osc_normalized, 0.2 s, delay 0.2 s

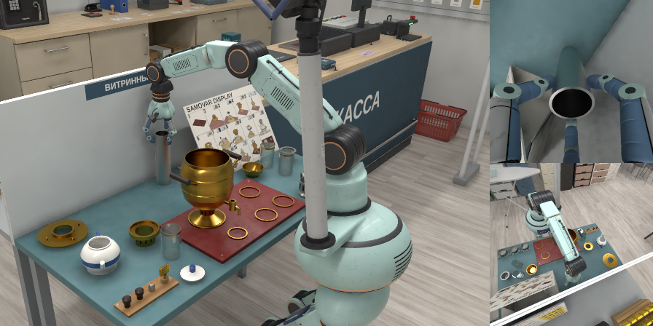R 626 74 165, 5 -3 -100, 100 -1 5, 49, tips 0 -33 146, 28 16 147, -28 17 146. Base. Camera -616 1153 879, 56 -70 -44, -77 -64 3

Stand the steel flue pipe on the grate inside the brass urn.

[-0.001, 0.000, 0.101, 0.000, 0.000, 0.000, 0.55, 0.000, 0.003, 0.006, 0.000, 0.000, 0.000, 0.000, 0.000, 0.000, 0.000, 0.000, 0.000]
